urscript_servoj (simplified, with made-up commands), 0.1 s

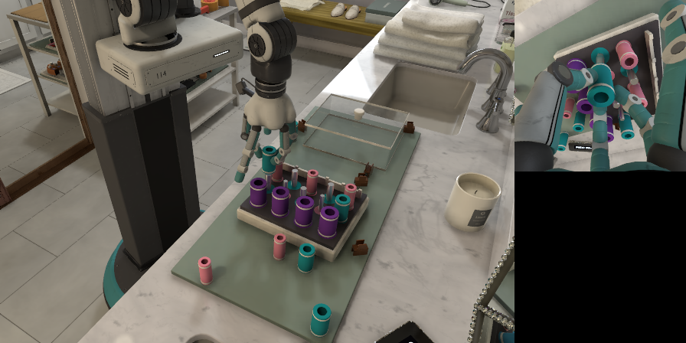R joints -1 19 127 0 34 -28, 470 8 151, 0 0 -100, 87 49 0, 24, tips 0 -18 146, 89 -29 145, 12 17 146, -12 16 146, -100 -32 140. Torso joints 771. Base. Camera 970 -501 672, -57 54 -62, 69 73 0
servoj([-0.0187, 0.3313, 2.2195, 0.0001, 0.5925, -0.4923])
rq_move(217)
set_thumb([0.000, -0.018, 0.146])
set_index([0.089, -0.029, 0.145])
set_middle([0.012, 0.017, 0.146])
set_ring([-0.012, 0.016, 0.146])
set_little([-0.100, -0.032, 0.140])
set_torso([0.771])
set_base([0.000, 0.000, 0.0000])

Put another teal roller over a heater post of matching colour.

servoj([-0.0097, 0.3436, 2.2208, 0.0208, 0.5803, -0.5185])
rq_move(240)
set_thumb([0.000, -0.004, 0.138])
set_index([0.089, -0.028, 0.145])
set_middle([0.004, 0.005, 0.139])
set_ring([-0.003, 0.005, 0.139])
set_little([-0.101, -0.032, 0.140])
